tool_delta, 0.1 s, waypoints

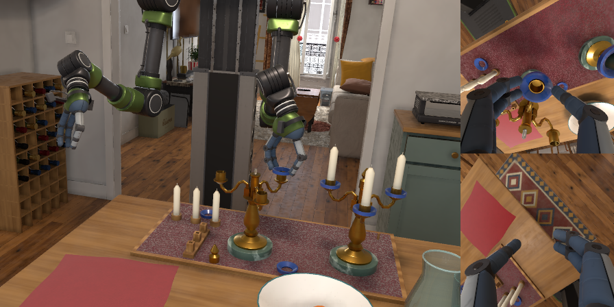R -433 378 1243, -13 94 -32, -63 17 76, 51, tips 0 -35 145, 12 33 146, -12 33 146. L 167 398 1187, -4 100 -1, 73 2 -68, 46, tips 0 31 145, 12 -32 147, -12 -31 146. Base. Camera 632, 2 30 96, 100 -6 0

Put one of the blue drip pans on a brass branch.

R500500500500500500499t500500500i500499500m500499500 L500500503500499499485t500489498i500510498m500509498
